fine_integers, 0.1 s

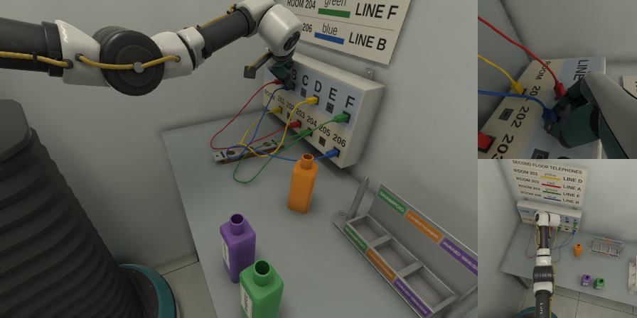R 766 -193 196, 59 -18 -79, 30 96 1, 3, tips 18 34 124, 16 58 125, 6 45 63, -10 43 56, -22 42 51. Base. Camera 196 -625 442, 52 61 -60, 75 -66 -2
76610,-19264,19596,3729,24530,-1209,264,1814,3385,12387,1583,5780,12529,629,4519,6257,-1044,4281,5567,-2197,4177,5084,0,0,0

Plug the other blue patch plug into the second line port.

76417,-19243,19416,3773,24490,-1207,0,2032,6784,10788,2301,2512,10696,624,4522,6251,-1020,4268,5573,-2156,4176,5094,0,0,0
